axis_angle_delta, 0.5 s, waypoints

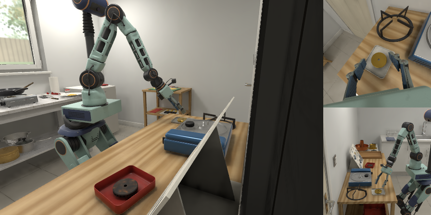R 480 230 85, 51 39 -77, 60 -80 0, 83. Base. Camera 753 -789 354, -35 91 -24, 93 36 -2

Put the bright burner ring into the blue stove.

position: 1.4 0.9 -5.5; rotation: -0.98 -0.05 0.18 0.1
